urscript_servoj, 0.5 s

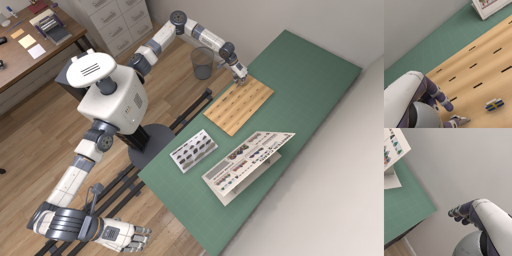R joints 12 96 34 102 98 -97 16, 402 -478 1164, 0 0 -100, 100 0 0, 96, tips 15 -12 123, 21 106 124, 4 106 125, -13 107 122, -28 104 102. L joints 108 74 -120 91 101 -35 -8, 595 425 859, 9 -4 -100, -93 34 -9, 4, tips 15 -33 124, 16 -61 125, 6 -44 74, -10 -41 66, -21 -39 59. Torso joints 587. Base. Camera 629 -346 1877, -19 35 -92, 94 32 -8
servoj([0.2124, 1.6796, 0.5919, 1.7885, 1.7022, -1.7010, 0.2795]) # right
rq_move(0) # right
set_thumb([0.015, -0.012, 0.123]) # right
set_index([0.021, 0.106, 0.124]) # right
set_middle([0.004, 0.106, 0.125]) # right
set_ring([-0.013, 0.107, 0.122]) # right
set_little([-0.028, 0.104, 0.102]) # right
servoj([1.8899, 1.2856, -2.1006, 1.5872, 1.7653, -0.6127, -0.1459]) # left
rq_move(243) # left
set_thumb([0.015, -0.033, 0.124]) # left
set_index([0.016, -0.061, 0.125]) # left
set_middle([0.006, -0.044, 0.074]) # left
set_ring([-0.010, -0.041, 0.066]) # left
set_little([-0.021, -0.039, 0.059]) # left
set_torso([0.587])
set_base([0.000, 0.000, 0.0000])

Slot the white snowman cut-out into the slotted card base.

servoj([1.8573, 1.2823, -2.1030, 1.5821, 1.7643, -0.5793, -0.1534]) # left
rq_move(255) # left
set_thumb([0.015, -0.041, 0.124]) # left
set_index([0.017, -0.053, 0.125]) # left
set_ring([-0.010, -0.041, 0.065]) # left
set_little([-0.021, -0.038, 0.059]) # left
